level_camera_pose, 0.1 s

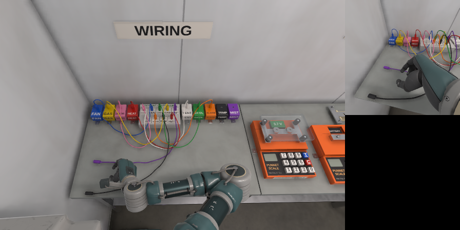R -231 806 246, -63 77 7, 10 0 99, 12, tips 15 28 124, 15 67 126, 6 43 74, -10 40 66, -21 39 60. Base. Camera 910, 1 84 54, 100 -1 0
R442701311437577507510500599012t500500500i500500500m500500500r500500500l500500500 B500500500

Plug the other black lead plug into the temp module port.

R433706302437577505508500600012i499500500r500500499
